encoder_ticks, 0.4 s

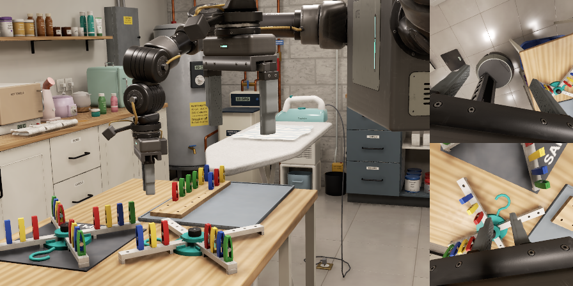R joints 94 16 -114 78 -68 8 -44, 589 -169 139, 1 1 -100, 29 -96 0, 31. L joints 137 48 -120 136 -73 25 -150, 384 311 355, 0 0 -100, 60 -80 0, 110. Torso joints 838. Base. Camera 400 1124 469, 2 -98 -17, -100 -2 -3
3114,2232,754,2937,1274,2138,1548,31,3604,2592,680,3593,1221,2338,346,110,838,0,0,2048

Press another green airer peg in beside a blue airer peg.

3126,2384,743,3018,1279,2113,1591,31,3607,2591,681,3593,1220,2341,347,110,836,0,0,2048
